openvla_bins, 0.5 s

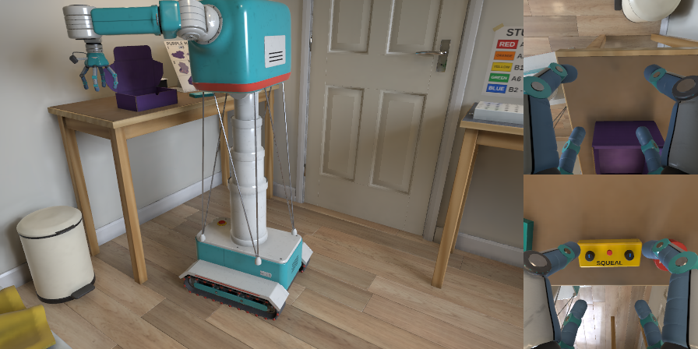R -193 -537 1955, 1 92 39, 98 -8 17, 84, tips 0 -48 123, 49 0 123, 0 49 124, -48 0 123. L -634 -347 1398, -1 92 38, -99 5 -16, 90, tips 0 51 123, 51 0 123, 0 -52 123, -52 0 123. Base. Camera 1133, 0 -92 -38

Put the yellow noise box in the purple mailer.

127 175 149 128 125 126 161 128 125 128 121 128 128 128 122 128 134 128 128 128 128 128 128 128 128 182 128 128 128 128 128 128 128 128 128 128 128 128 128 128 128
